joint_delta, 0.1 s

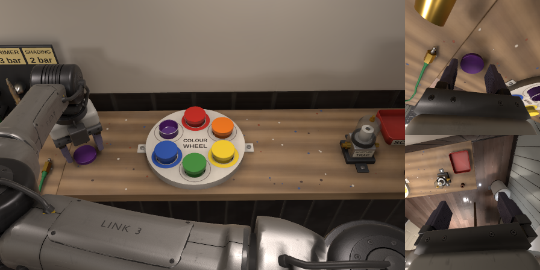R joints 112 37 -87 107 -68 100 -107, 459 -139 310, 0 0 -100, 0 -100 0, 94. L joints 89 79 -104 81 -88 75 -151, 452 622 30, -1 0 -100, 46 -89 -1, 56. Torso joints 459. Base. Camera -66 379 637, 66 -2 -75, -4 -100 -1

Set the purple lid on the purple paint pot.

L496499499498500494500500
